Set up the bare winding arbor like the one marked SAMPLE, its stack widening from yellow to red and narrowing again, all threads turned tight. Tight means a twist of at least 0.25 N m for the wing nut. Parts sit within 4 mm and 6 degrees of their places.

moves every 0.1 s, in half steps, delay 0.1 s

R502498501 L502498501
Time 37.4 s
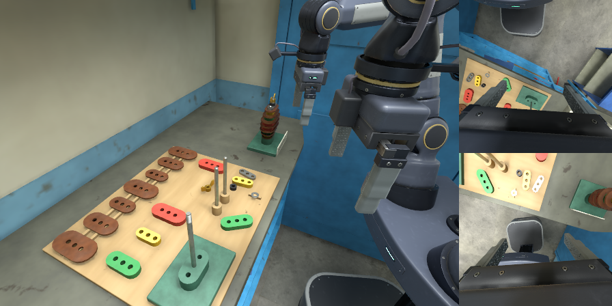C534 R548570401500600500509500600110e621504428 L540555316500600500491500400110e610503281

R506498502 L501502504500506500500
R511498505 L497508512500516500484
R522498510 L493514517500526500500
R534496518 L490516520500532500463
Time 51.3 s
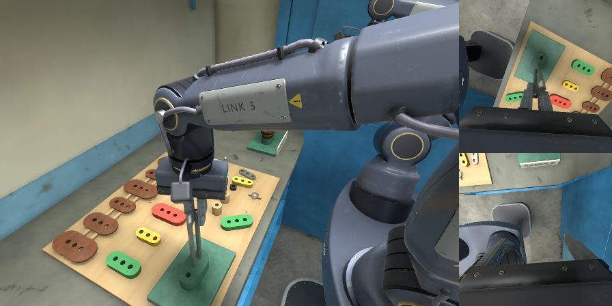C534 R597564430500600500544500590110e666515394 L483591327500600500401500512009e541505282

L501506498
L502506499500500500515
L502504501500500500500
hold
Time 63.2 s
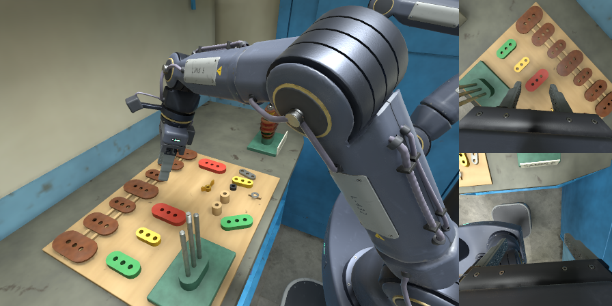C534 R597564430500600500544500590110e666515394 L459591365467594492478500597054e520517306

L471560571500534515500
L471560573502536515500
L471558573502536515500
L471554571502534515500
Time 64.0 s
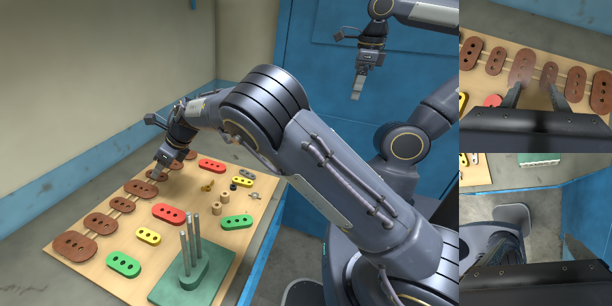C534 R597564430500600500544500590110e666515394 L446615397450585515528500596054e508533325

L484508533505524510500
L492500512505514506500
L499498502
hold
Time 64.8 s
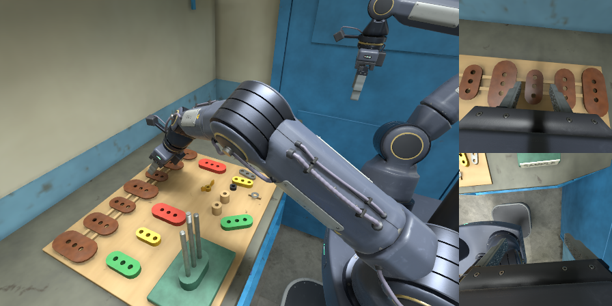C534 R597564430500600500544500590110e666515394 L443619406448581527545500589054e506538327

L501528496
L502526499
L502520499499500502477
L502510499
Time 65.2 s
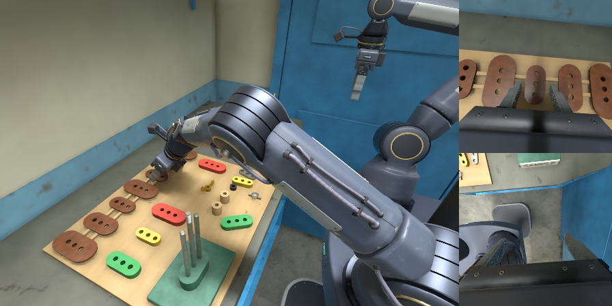C534 R597564430500600500544500590110e666515394 L443625405448581527545500589054e505540328

L501504498
hold
hold
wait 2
L501488496500496500500
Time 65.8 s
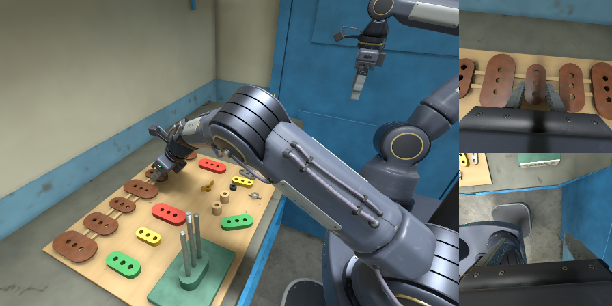C534 R597564430500600500544500590110e666515394 L443626405447581526545500589041e505541329

L505472491500490500500
L513452475502478501500
L521440456500468500500
L526432445500462500500
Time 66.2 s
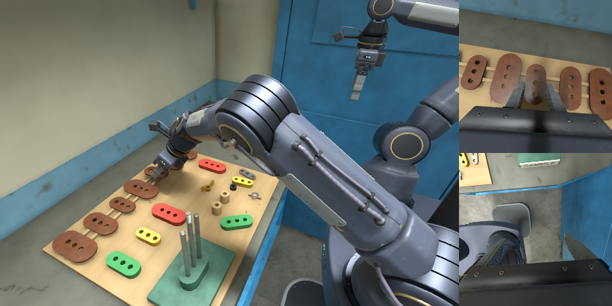C534 R597564430500600500544500590110e666515394 L445620402445581521535500594041e508537328

L530430438500460500500
L532430432500460500500
L533430430499462498500
L533434428499462498500
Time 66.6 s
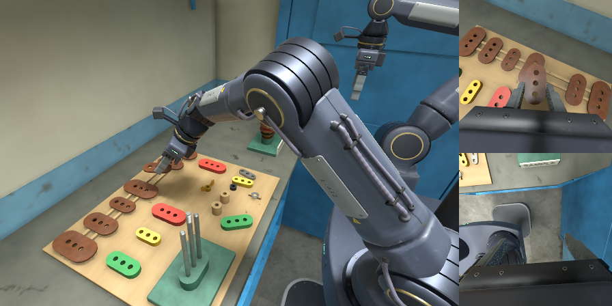C534 R597564430500600500544500590110e666515394 L451605389441581505507499600041e516524324

L534434426498460499500
L536436427500460500500
L536440425500460500500
L535442423498460499500
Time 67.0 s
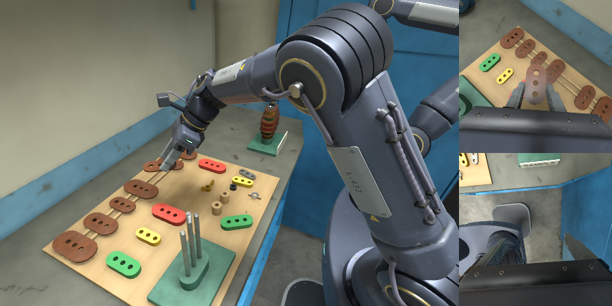C534 R597564430500600500544500590110e666515394 L458591374442581488478499598041e524515317

L537444423498460499500
L538448419501460498500
L539452415501462498500
L541458416498462499500
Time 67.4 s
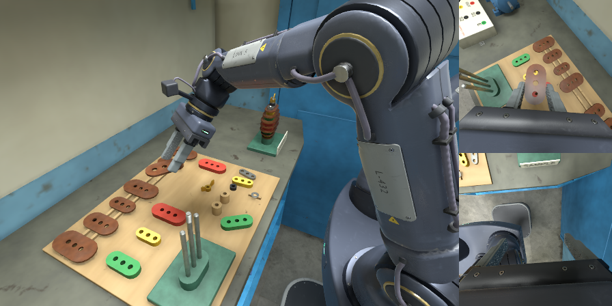C534 R597564430500600500544500590110e666515394 L466580357448581472451499587041e532509309

L541462414498460499500
L542474412498460499500
L543484408500460500500
L541500414501460498500
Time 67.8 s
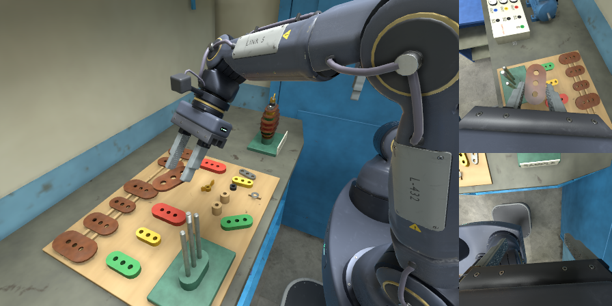C534 R597564430500600500544500590110e666515394 L475573339458581458429499570041e538505301

L537512423501460498500
L526516445498466499500
L516514465498472499500
L508508486500484500500
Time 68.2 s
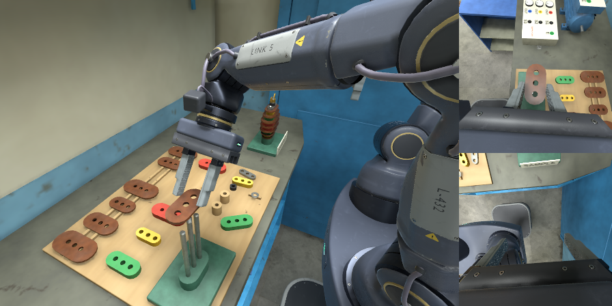C534 R597564430500600500544500590110e666515394 L481576325471581449413499549041e541504294

hold
hold
hold
L501502498
L501506498
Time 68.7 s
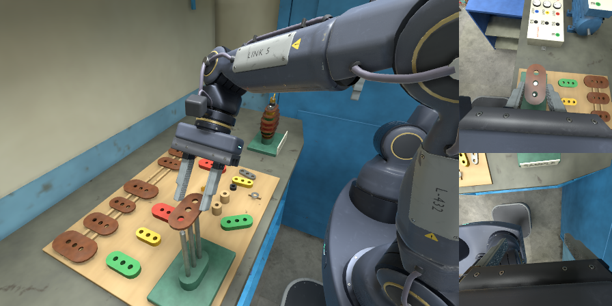C534 R597564430500600500544500590110e666515394 L482577324473581448411499545041e541504295

L501510498
L501512498
L501508498
hold
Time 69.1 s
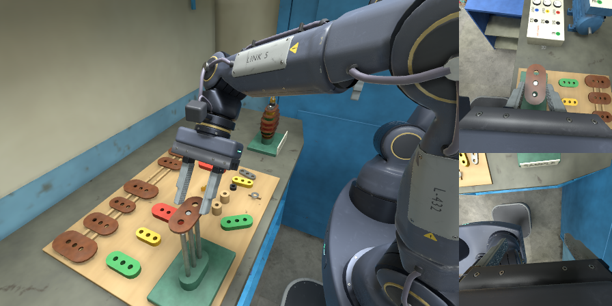C534 R597564430500600500544500590110e666515394 L482579324473581448411499545041e540504295

L502500501
hold
hold
hold
L501512498
